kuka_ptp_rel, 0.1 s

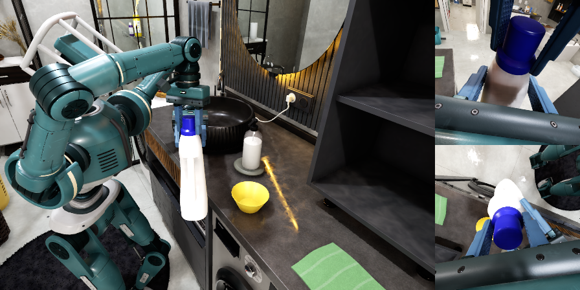R joints 147 7 -112 78 -38 99 161, 385 -18 1284, 3 -11 -99, -98 18 -5, 48. L joints -31 138 46 130 -109 -9 51, 385 -13 1237, 30 -92 -27, -95 -31 1, 65. Torso joints 419. Camera 612 -641 1621, -20 84 -51, 97 24 1

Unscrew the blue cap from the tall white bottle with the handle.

R: PTP_REL {A1 0.05, A2 -0.06, A3 0.05, A4 -0.32, A5 0.02, A6 0.28, A7 -0.13}
R: GRIP(38.5)
L: PTP_REL {A1 0.06, A2 -0.03, A3 -0.09, A4 0.02, A5 -0.06, A6 -0.06, A7 0.04}
L: GRIP(54.7)
